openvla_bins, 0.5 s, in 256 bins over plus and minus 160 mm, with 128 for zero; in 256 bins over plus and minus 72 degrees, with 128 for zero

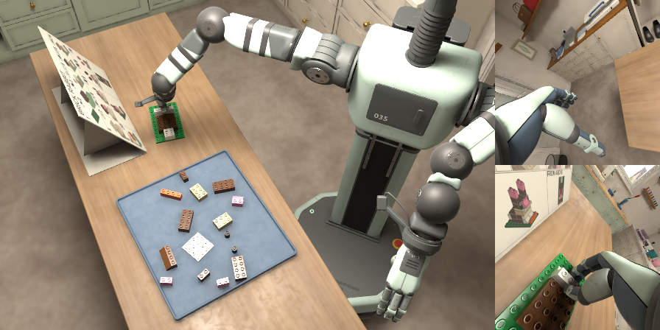R -281 -189 1644, -1 63 77, -24 -75 61, 10, tips 12 25 104, 19 48 105, 5 48 104, -9 36 47. L 267 232 927, 0 57 82, 41 -75 52, 81, tips 13 10 103, 18 -89 104, 3 -89 105, -11 -90 102. Base. Camera 1280, 0 -58 -82

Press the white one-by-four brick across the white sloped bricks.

128 127 129 128 128 128 0 128 128 128 128 129 128 128 128 128 128 128 128 128 128 128 128 128 128 255 128 128 128 128 128 128 128 128 128 128 128 128 128 128 128
